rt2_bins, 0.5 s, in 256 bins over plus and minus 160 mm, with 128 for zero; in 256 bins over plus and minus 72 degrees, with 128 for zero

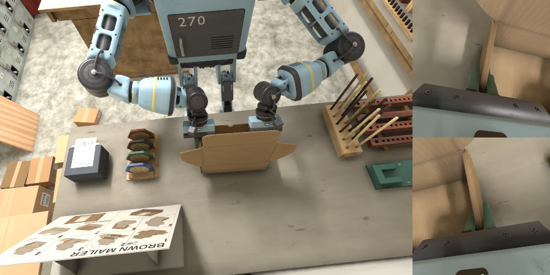R 466 -60 27, 53 -1 -85, -1 -100 0, 9. L 476 175 35, 57 -1 -82, -2 -100 0, 9. Base. Camera 838 -39 840, -47 0 -89, 8 100 -4

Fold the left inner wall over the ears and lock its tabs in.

0 128 128 128 128 128 128 240 128 128 128 128 128 128 239 128 128 128
